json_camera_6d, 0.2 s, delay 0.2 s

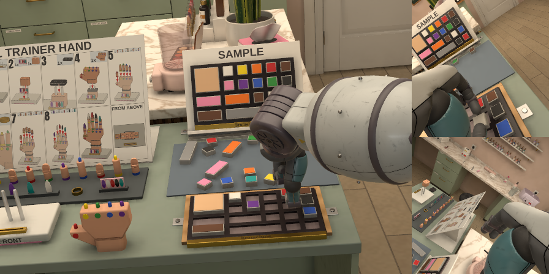R 56 -494 1326, 10 89 45, -99 10 2, 119, tips 21 -14 152, 30 130 154, 6 130 155. L 161 114 1139, 10 89 45, 3 45 -89, 8, tips 24 -37 133, 27 -76 135, 9 -55 83. Camera 628, -10 -89 -45
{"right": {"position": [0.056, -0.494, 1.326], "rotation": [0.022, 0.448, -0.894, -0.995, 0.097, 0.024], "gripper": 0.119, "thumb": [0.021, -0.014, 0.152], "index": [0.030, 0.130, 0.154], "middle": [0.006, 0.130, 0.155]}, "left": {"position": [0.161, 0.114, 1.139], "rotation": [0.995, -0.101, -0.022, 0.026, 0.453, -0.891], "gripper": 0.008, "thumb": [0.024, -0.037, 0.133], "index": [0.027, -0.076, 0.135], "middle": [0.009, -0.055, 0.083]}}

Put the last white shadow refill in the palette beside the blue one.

{"right": {"position": [0.056, -0.494, 1.326], "rotation": [0.022, 0.448, -0.894, -0.995, 0.098, 0.024], "gripper": 0.119, "thumb": [0.021, -0.014, 0.152], "index": [0.030, 0.130, 0.154], "middle": [0.006, 0.130, 0.155]}, "left": {"position": [0.158, 0.136, 1.132], "rotation": [0.994, -0.108, -0.014, 0.036, 0.445, -0.895], "gripper": 0.000, "thumb": [0.024, -0.039, 0.132], "index": [0.027, -0.072, 0.134], "middle": [0.009, -0.055, 0.083]}}
